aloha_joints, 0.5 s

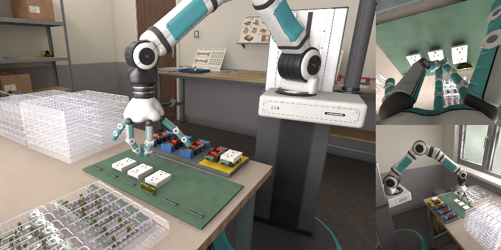R joints 34 38 90 0 52 -49, 551 -331 826, 1 0 -100, 97 25 1, 6, tips 0 -3 144, 112 -37 129, 8 13 147, -7 13 147, -112 -37 129. Torso joints 573. Base. Camera 1071 61 1103, -85 -43 -30, -45 89 0
[0.596, 0.655, 1.577, 0.003, 0.901, -0.856, 0.04, 0.000, -0.003, 0.144, 0.112, -0.037, 0.129, 0.008, 0.013, 0.147, -0.007, 0.013, 0.147, -0.112, -0.037, 0.129, 0.573, 0.000, 0.000, 0.000]

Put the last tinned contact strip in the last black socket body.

[0.731, 0.435, 1.945, 0.005, 0.763, -1.744, 0.00, 0.000, 0.000, 0.142, 0.111, -0.036, 0.130, 0.007, 0.008, 0.146, -0.007, 0.008, 0.146, -0.112, -0.037, 0.129, 0.573, 0.000, 0.000, 0.000]
